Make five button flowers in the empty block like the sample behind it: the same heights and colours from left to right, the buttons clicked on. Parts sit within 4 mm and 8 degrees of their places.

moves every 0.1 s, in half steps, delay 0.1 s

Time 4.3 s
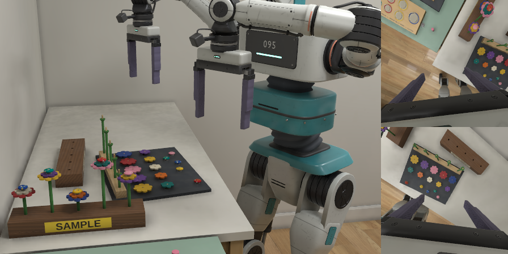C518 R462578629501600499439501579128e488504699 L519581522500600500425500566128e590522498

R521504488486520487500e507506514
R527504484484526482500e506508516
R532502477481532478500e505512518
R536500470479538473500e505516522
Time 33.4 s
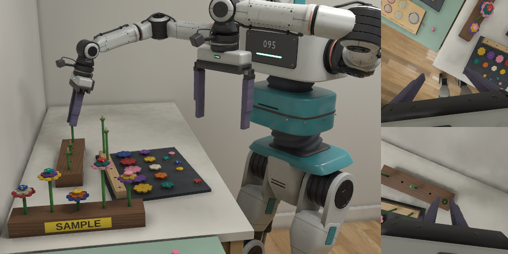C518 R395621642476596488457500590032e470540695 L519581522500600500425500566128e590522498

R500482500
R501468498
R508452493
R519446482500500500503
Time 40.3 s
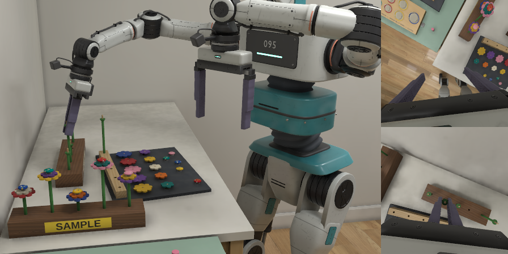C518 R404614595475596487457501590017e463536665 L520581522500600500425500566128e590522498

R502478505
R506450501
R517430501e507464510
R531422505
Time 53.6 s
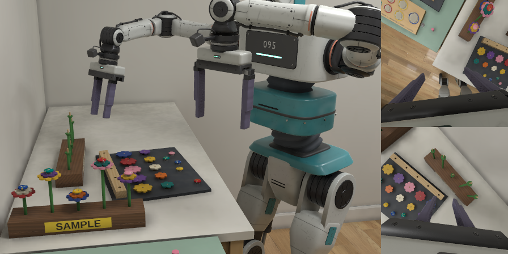C518 R425611629485597482420499560052e476540704 L519581523500600500425500566128e590522498

R550546501501462498500e509506513
R542544499501462498505
R537544497501464498500
R533546500503464499504
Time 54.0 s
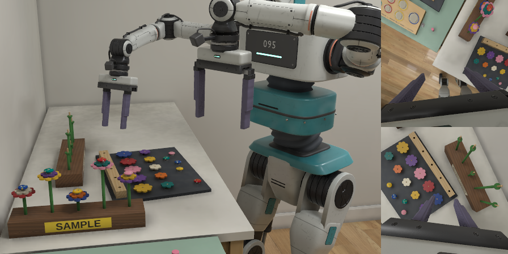C518 R436620629491597479406499535061e478542707 L519581523500600500425500566128e590522498

R528544497503466499500
R520540496501472498500
R512536499501480498500
R506526501500488500500
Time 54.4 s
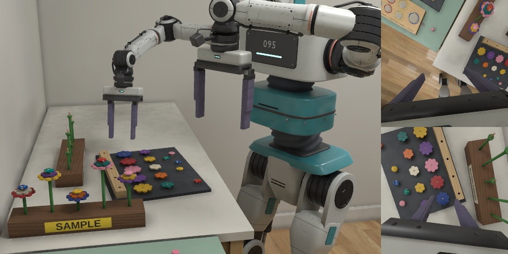C518 R441629628497598479401500513065e477544706 L519581523500600500425500566128e590522498

R504512500
hold
R500500500
hold
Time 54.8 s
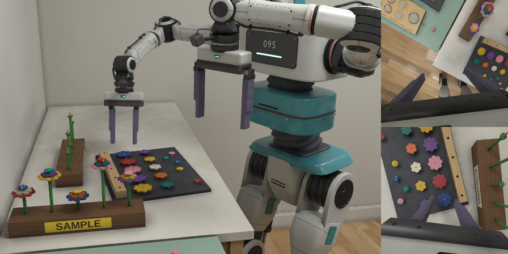C518 R443634628499598479400500506065e477544706 L519581522500600500425500566128e590522498

hold
R499514502
R497528501
R498538499
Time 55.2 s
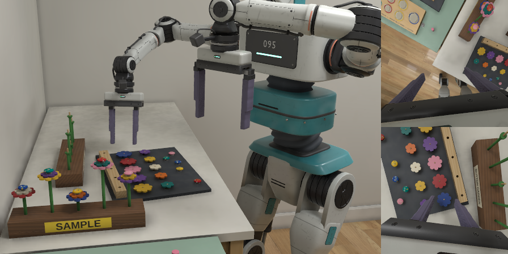C518 R443635628499598479400500506065e476545706 L519581522500600500425500566128e590522498

R500542500
R502536501
R500526500
hold
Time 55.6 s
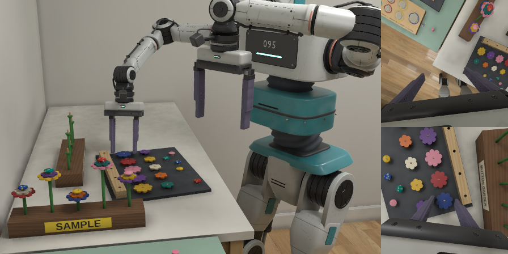C518 R443643628499598479400500506065e475546703 L519581522500600500425500566128e590522498

R500504500
hold
R500500500500500500478
hold
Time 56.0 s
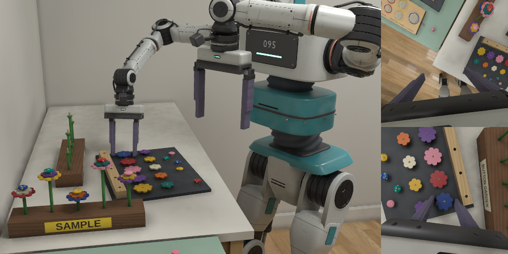C518 R443645628499598479400500506065e474546703 L519581522500600500425500566128e590522498

hold
hold
hold
hold
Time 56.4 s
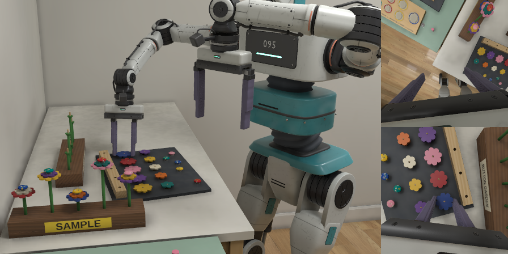C518 R443645628499598479400500506052e474546703 L519581522500600500425500566128e590522498

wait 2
R500484500
R496464498500502500500
R481446489500504500500
R463434479501504498500
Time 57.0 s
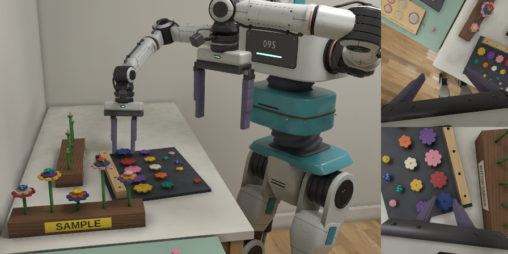C518 R442641628498598479400500506052e475546704 L519581522500600500425500566128e590522498

R445430471501506498500
R434430466500508500500
R428434465500508500500
R424436464502510501500
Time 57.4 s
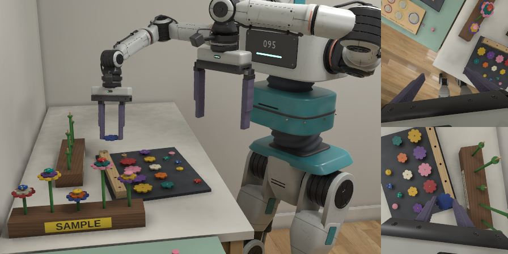C518 R431626622498598479401501511052e472542698 L519581522500600500425500566128e590522498

R422440465501508503500
R419446466499506502500e479478434
R417460471499506502500
R419472475
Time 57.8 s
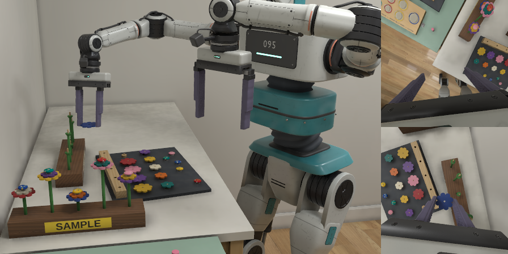C518 R415613615498598479401501517052e466538684 L519581522500600500425500566128e590522498

R441496484501504503500
R467514491
R485514500
R495506502
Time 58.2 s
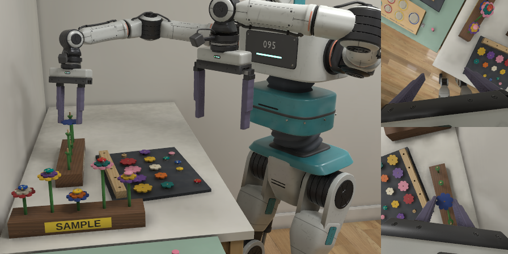C518 R402611610496598480402500519052e463539671 L519581522500600500425500566128e590522498

R499502502500500500500
hold
hold
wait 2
R500514500
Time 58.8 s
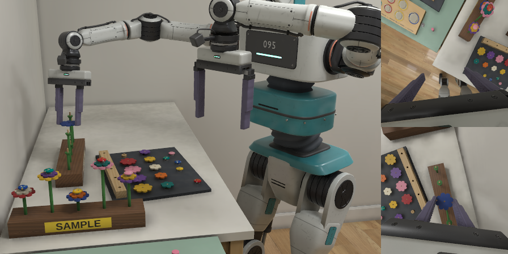C518 R401612611496598480402500519052e463539670 L519581522500600500425500566128e590522498

R499530502
R499546502
R499554502
R499548502
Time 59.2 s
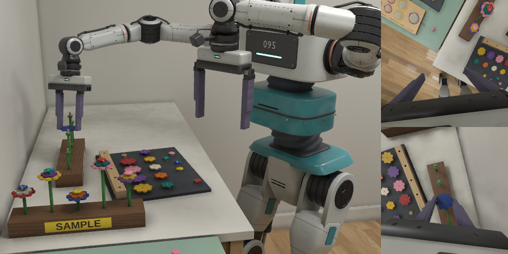C518 R401618611496598480402500519052e463542670 L519581522500600500425500566128e590522498

R500536500e500508496
R500524500
R500518500
R502518501
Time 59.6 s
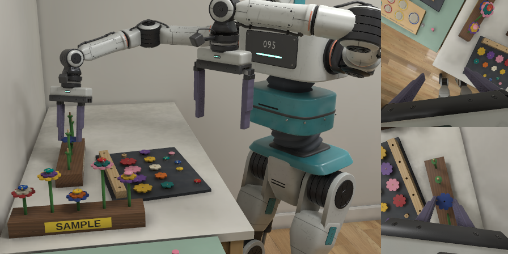C518 R401626611496598480402500519052e463545669 L519581522500600500425500566128e590522498

R500518500
R500512500
hold
hold
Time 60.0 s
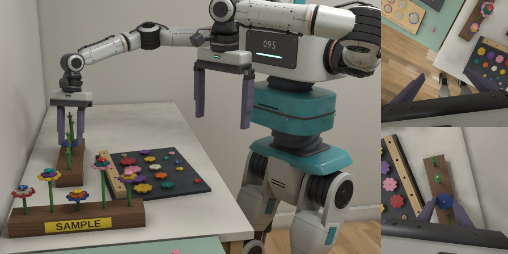C518 R401630611496598480402500519052e462546669 L519581522500600500425500566128e590522498

hold
hold
R500502500500500500511
hold
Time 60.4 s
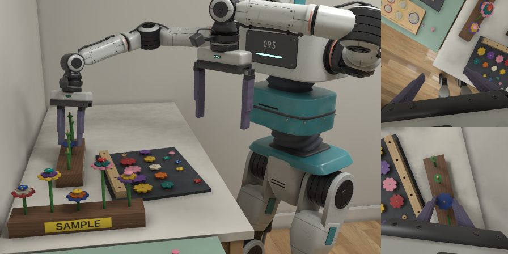C518 R401630611496598480402500519052e462546669 L519581522500600500425500566128e590522498

hold
hold
hold
hold
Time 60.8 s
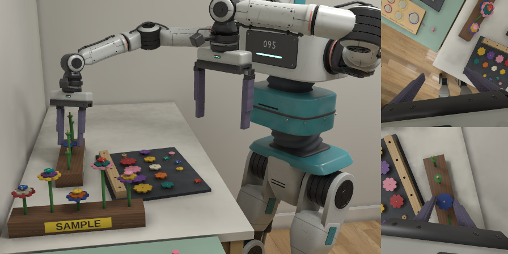C518 R401630611496598480402500519063e462546669 L519581522500600500425500566128e590522498

R501492498
R501476498
R505458498500502500500
R520442494501504498500
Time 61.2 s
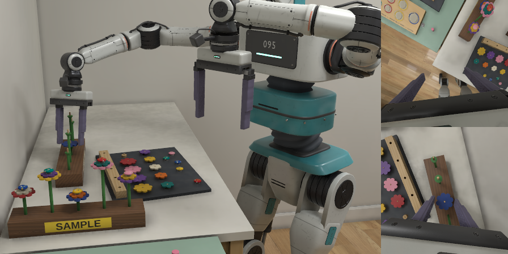C518 R401628611496598480402500519063e463546669 L519581522500600500425500566128e590522498

R542446484503508497497
R569474474505514498497e505468522
R586502469506516496500e506476520
R594514468507518494500e504486511
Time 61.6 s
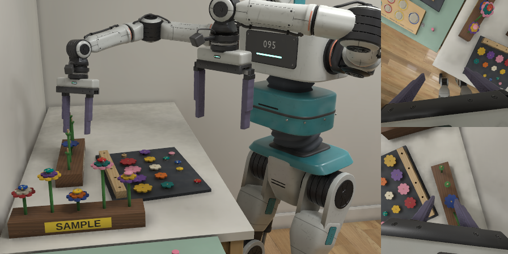C518 R410618608495598482403500526063e464539674 L519581522500600500425500566128e590522498

R594518466507518494500e503486499
R594518466506518496500
R594518466506518496497
R594518466507518494500
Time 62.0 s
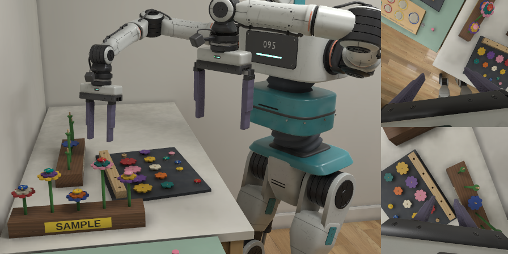C518 R431622600496599488408501538060e464536675 L519581522500600500425500566128e590522498

R594518466507518494500
R594518466507520494500
R592518467506520496497e497490453
R594518468506518496500e499488449
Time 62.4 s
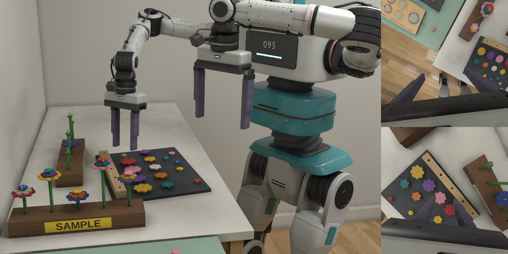C518 R449625594497600493413501549057e463535668 L519581522500600500425500566128e590522498

R592518467504518495500e501494445
R586518469504516495500e502500442
R569518474504514495500
R545520483503510497500
